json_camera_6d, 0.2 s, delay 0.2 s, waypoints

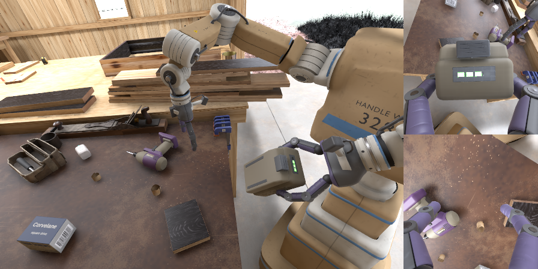R -47 11 692, 10 77 63, 38 55 -74, 95, tips 0 -56 146, 0 56 147. L 172 86 433, -71 33 62, 2 -87 49, 72, tips 0 49 146, 0 -40 146. Camera 596, -10 -78 -62
{"right": {"position": [-0.047, 0.011, 0.692], "rotation": [0.921, -0.312, 0.233, 0.376, 0.554, -0.743], "gripper": 0.095, "thumb": [0.000, -0.056, 0.146], "index": [0.000, 0.056, 0.147]}, "left": {"position": [0.172, 0.086, 0.433], "rotation": [-0.700, -0.364, -0.615, 0.020, -0.870, 0.492], "gripper": 0.072, "thumb": [0.000, 0.049, 0.146], "index": [0.000, -0.040, 0.146]}}

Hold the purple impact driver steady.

{"right": {"position": [-0.114, 0.002, 0.762], "rotation": [0.736, -0.514, 0.441, 0.677, 0.547, -0.492], "gripper": 0.096, "thumb": [0.000, -0.057, 0.146], "index": [0.000, 0.055, 0.147]}, "left": {"position": [0.171, 0.084, 0.412], "rotation": [-0.608, -0.009, -0.794, -0.243, -0.950, 0.197], "gripper": 0.057, "thumb": [0.000, 0.015, 0.140], "index": [0.000, 0.011, 0.125]}}
